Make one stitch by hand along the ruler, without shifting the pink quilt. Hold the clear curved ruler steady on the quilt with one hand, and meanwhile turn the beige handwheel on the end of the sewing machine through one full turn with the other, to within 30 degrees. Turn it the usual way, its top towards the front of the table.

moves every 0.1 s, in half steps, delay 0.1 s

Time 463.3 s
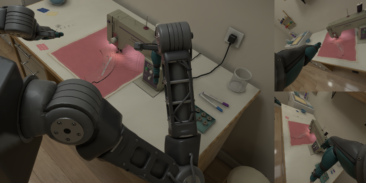C548 R529637400501600500500500600096t515488623i521606624m504606625r487607622e546653315 L433654426500600500501500400029t555396575i526360601m505346602r482356597e342613397

B473474539
B478480532
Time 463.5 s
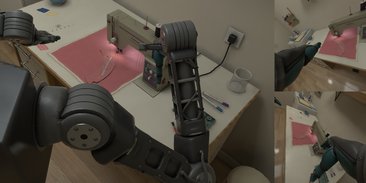C548 R529638400501600500495500600096t515488623i521606624m504606625r487607622e549653316 L432654422499600500506500400029t555396575i526360601m505346602r482356597e343613391

B483486524
B489491516
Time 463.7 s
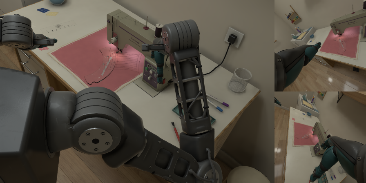C548 R529638400501600500490500599096t515488623i521606624m504606625r487607622e553653317 L431654417499600500511500401029t555396575i526360601m505346602r482356597e343613382

B494495508
hold
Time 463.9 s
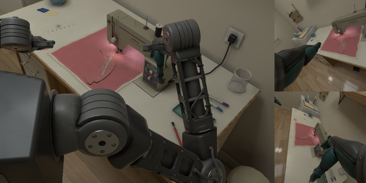C548 R529638401501600500487500599096t515488623i521606624m504606625r487607622e555653318 L430654415499600500514500401029t555396575i526360601m505346602r482356597e344613376

hold
hold
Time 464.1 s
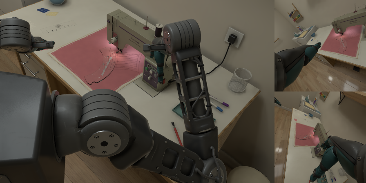C548 R529638401501600500487500599096t515488623i521606624m504606625r487607622e555653318 L430654414499600500514500401029t555396575i526360601m505346602r482356597e344613376

hold
hold
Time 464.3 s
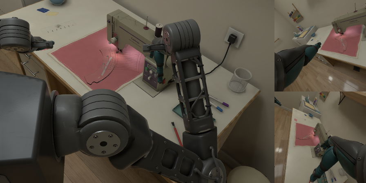C548 R529637401501600500487500599096t515488623i521606624m504606625r487607622e555653318 L430654415499600500514500401029t555396575i526360601m505346602r482356597e344613376

hold
hold
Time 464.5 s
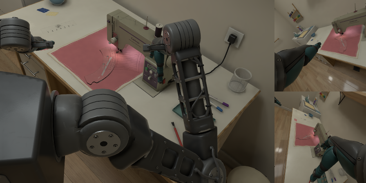C548 R529637401501600500487500599096t515488623i521606624m504606625r487607622e555653318 L430654415499600500514500401029t555396575i526360601m505346602r482356597e344613376

R500504500 L500504500
R500514500e500514500 L500514500e500514500
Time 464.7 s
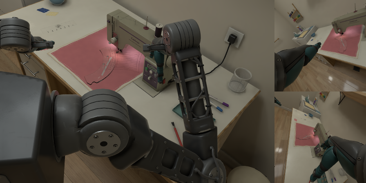C548 R529638401501600500487500599096t515488623i521606624m504606625r487607622e555653318 L430654415499600500514500401029t555396575i526360601m505346602r482356597e344613376

R500528500e502530501 L500530500e500530500
R500542500e500542500 L500542500e500542500
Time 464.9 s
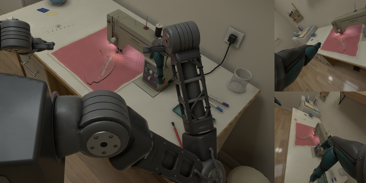C548 R529641401501600500487500599096t515488623i521606624m504606625r487607622e555656318 L430657415499600500514500401029t555396575i526360601m505346602r482356597e344616376

R500550500e496546495 L500550500e500546500
R500552500e496546492 L500550500e500546500
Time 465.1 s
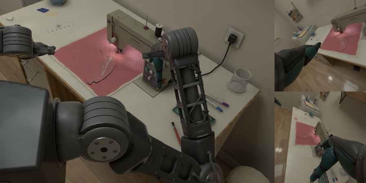C548 R529644401501600500487500599096t515488623i521606624m504606625r487607622e555658318 L430661415499600500514500401029t555396575i526360601m505346602r482356597e344618376

R500546500e498544496 L500544500e500544500
R500540500e500542500 L500540500e500542500
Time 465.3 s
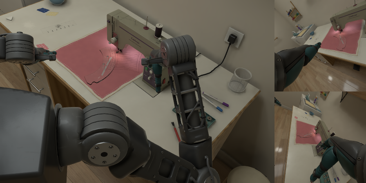C548 R529650401501600500487500599096t515488623i521606624m504606625r487607622e555663317 L430666415499600500514500401029t555396575i526360601m505346602r482356597e344623376

R500540500e500542500 L500542500e500542500
R500542500e500542500 L500542500e500542500
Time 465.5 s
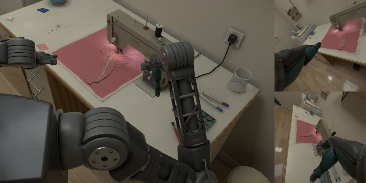C548 R529654401501600500487500599096t515488623i521606624m504606625r487607622e554668317 L430671415499600500514500401029t555396575i526360601m505346602r482356597e344628376

R500542500e500542500 L500542500e500542500
R500542500e500542500 L500540500e500540500
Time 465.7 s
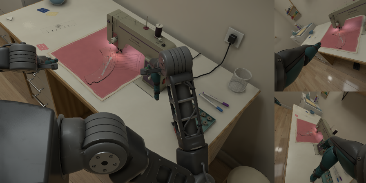C548 R529659401501600500487500599096t515488623i521606624m504606625r487607622e554672317 L430675415499600500514500401029t555396575i526360601m505346602r482356597e344632376

R500540500e502542501 L500540500e500540500
R500542500e500542500 L500542500e500542500
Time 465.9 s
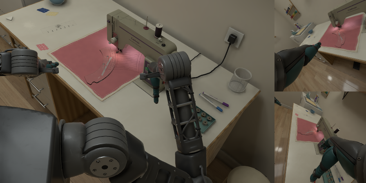C548 R529664401501600500487500599096t515488623i521606624m504606625r487607622e554679317 L430681415499600500514500401029t555396575i526360601m505346602r482356597e344639376

R500540500e500542500 L500540500e500542500
R500540500e500540500 L500540500e500540500
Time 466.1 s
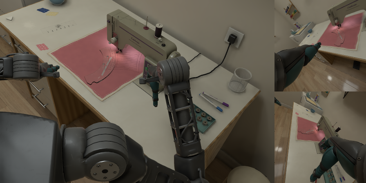C548 R529668401501600500487500599096t515488623i521606624m504606625r487607622e554681317 L430684415499600500514500401029t555396575i526359601m505346602r482356597e344641376

R500536500e502538504 L500536500e500538500
R500528500e508534510 L500528500e501534503
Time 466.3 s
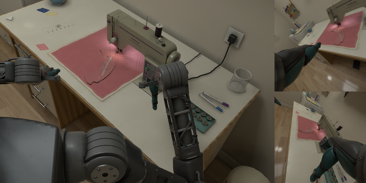C548 R529672401501600500487500599096t515488623i521606624m504606625r487607622e554686317 L430688415499600500514500401029t555396575i526359601m505346602r482356597e344645376

R500514500 L500514500
hold
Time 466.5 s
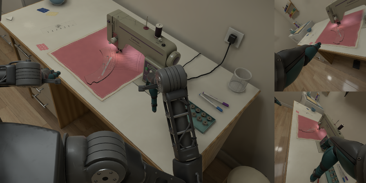C548 R529675401501600500487500599096t515488623i521606624m504606625r487607622e555689318 L430691415499600500514500401029t555396575i526359601m505346602r482356597e344649376

hold
hold
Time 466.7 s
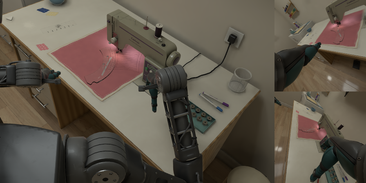C548 R529674401501600500487500599096t515488623i521606624m504606625r487607622e555690318 L430691415499600500514500401029t555396575i526359601m505346602r482356597e344649376

hold
R503502502498504503500t500502501i500498501m500498500r500498500e506494499 L502502504
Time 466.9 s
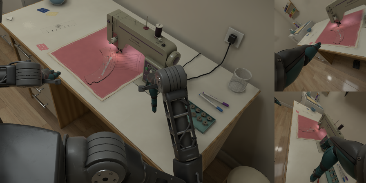C548 R529674401501600500487500599096t515488623i521606624m504606625r487607622e555690318 L430691415499600500514500401029t555396575i526359601m505346602r482356597e344649376

R507502507496508507500t500504501m500499500r500495500e513484499 L504504508500502500500
R516502516489516512500t500515503i500492502m500496500e522474503 L511506512501506498500
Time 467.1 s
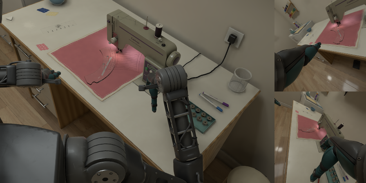C548 R529675401499600499489501599096t515490624i521604625m504605625r488604622e557688318 L431691415499600500514500401029t555396575i526359601m505346602r482356597e344650376

R523504523485524519500t500506501i500497501m500499500e523470508 L514508519503508499500
R532506531481534528500t500513502i500492502m500495500e530458509 L518512527503510499500
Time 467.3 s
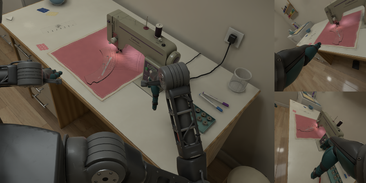C548 R531675403492599494498506600088t515499625i521600626m504603625r488602622e559685319 L432692417499600501511501401029t555396575i526359601m505346602r482356597e345650377

R537506537476540535500t500494499i500501499m500498500e529458515 L523514530503512499500
R542508538474544535500i500502499 L526518532503514499500
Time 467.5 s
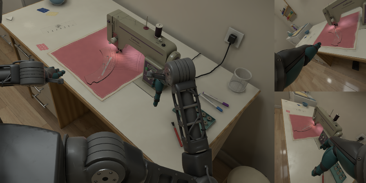C548 R534676406482598489507512599083t515502626i521597627m504601625r488602622e561683319 L433693420500600501508501400029t555396575i526359601m505346602r482356597e345650377

R545508537474544535500 L525518534504514498500
R544510535474544535500e515472520 L523518535504514498500
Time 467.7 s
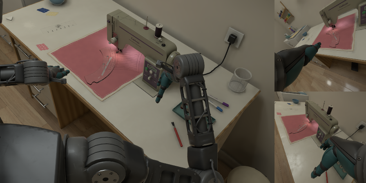C548 R538676410467593484521524595091t515494625i521600626m504601625r488602622e563679322 L436695423500600502502502400029t555396575i526359600m505346602r482356597e347650377

R544510535474544535500e521460512 L524516533503514499500
R545512533474546535500e517466511 L526516532503514499500
